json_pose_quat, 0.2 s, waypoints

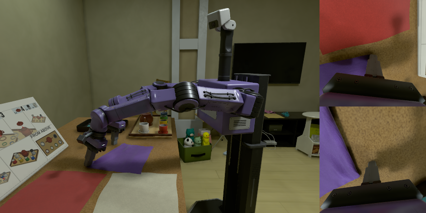R 641 -22 14, 13 1 -99, 76 -64 9, 0. L 732 176 17, 35 -2 -94, 72 -63 28, 0. Base. Camera 547 900 410, -16 -96 -22, -99 17 -1
{"right": {"position": [0.641, -0.022, 0.014], "rotation": [0.022, 0.903, 0.425, 0.063], "gripper": 0.000}, "left": {"position": [0.732, 0.176, 0.017], "rotation": [0.086, 0.890, 0.420, 0.154], "gripper": 0.000}, "base": [0.000, 0.000, 0.000]}

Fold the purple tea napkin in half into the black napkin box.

{"right": {"position": [0.634, -0.018, 0.035], "rotation": [0.017, 0.903, 0.425, 0.057]}, "left": {"position": [0.722, 0.179, 0.036], "rotation": [0.086, 0.890, 0.421, 0.154]}}
